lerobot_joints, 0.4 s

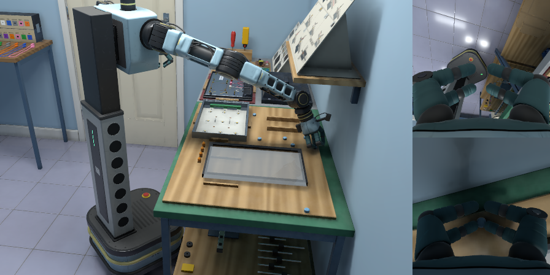R joints 67 58 -104 35 -95 37 -39, 508 -700 21, 26 -44 -86, -86 -51 0, 6, tips 19 -11 109, 19 12 109, -19 12 109, -19 -13 109. L joints 81 77 -98 125 -102 78 19, 372 289 113, 0 0 -100, 86 -51 0, 15, tips 19 16 109, 19 -15 109, -19 -15 109, -19 16 109. Torso joints 734. Base. Camera -683 -1479 777, 54 70 -47, 79 -61 2
{"right_j1.pos": 66.7, "right_j2.pos": 58.5, "right_j3.pos": -104.2, "right_j4.pos": 35.4, "right_j5.pos": -94.9, "right_j6.pos": 36.8, "right_j7.pos": -39.5, "right_grip.pos": 6, "right_thumb_x.pos": 18.6, "right_thumb_y.pos": -10.8, "right_thumb_z.pos": 108.9, "right_index_x.pos": 18.6, "right_index_y.pos": 11.7, "right_index_z.pos": 109.1, "right_middle_x.pos": -18.6, "right_middle_y.pos": 12.2, "right_middle_z.pos": 109.0, "right_ring_x.pos": -18.6, "right_ring_y.pos": -12.5, "right_ring_z.pos": 109.4, "left_j1.pos": 80.8, "left_j2.pos": 77.1, "left_j3.pos": -97.6, "left_j4.pos": 125.4, "left_j5.pos": -101.6, "left_j6.pos": 77.7, "left_j7.pos": 18.8, "left_grip.pos": 13, "left_thumb_x.pos": 18.6, "left_thumb_y.pos": 15.6, "left_thumb_z.pos": 109.0, "left_index_x.pos": 18.6, "left_index_y.pos": -15.2, "left_index_z.pos": 109.1, "left_middle_x.pos": -18.6, "left_middle_y.pos": -15.4, "left_middle_z.pos": 109.3, "left_ring_x.pos": -18.6, "left_ring_y.pos": 15.6, "left_ring_z.pos": 109.3, "t1.pos": 734.0, "forward.pos": 0.0, "left.pos": 0.0, "turn_left.pos": 0.0}

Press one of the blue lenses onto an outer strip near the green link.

{"right_j1.pos": 66.7, "right_j2.pos": 58.4, "right_j3.pos": -104.2, "right_j4.pos": 35.4, "right_j5.pos": -94.9, "right_j6.pos": 36.8, "right_j7.pos": -39.4, "right_grip.pos": 0, "right_thumb_x.pos": 18.6, "right_thumb_y.pos": -5.8, "right_thumb_z.pos": 108.4, "right_index_x.pos": 18.6, "right_index_y.pos": 5.2, "right_index_z.pos": 109.1, "right_middle_x.pos": -18.6, "right_middle_y.pos": 12.0, "right_middle_z.pos": 108.6, "right_ring_x.pos": -18.6, "right_ring_y.pos": -11.4, "right_ring_z.pos": 108.4, "left_j1.pos": 80.8, "left_j2.pos": 77.1, "left_j3.pos": -97.6, "left_j4.pos": 125.3, "left_j5.pos": -101.6, "left_j6.pos": 77.7, "left_j7.pos": 18.8, "left_grip.pos": 13, "left_thumb_x.pos": 18.6, "left_thumb_y.pos": 15.8, "left_thumb_z.pos": 109.1, "left_index_x.pos": 18.6, "left_index_y.pos": -15.4, "left_index_z.pos": 109.2, "left_middle_x.pos": -18.6, "left_middle_y.pos": -15.6, "left_middle_z.pos": 109.4, "left_ring_x.pos": -18.6, "left_ring_y.pos": 15.8, "left_ring_z.pos": 109.5, "t1.pos": 734.0, "forward.pos": -0.2, "left.pos": -0.1, "turn_left.pos": 0.0}
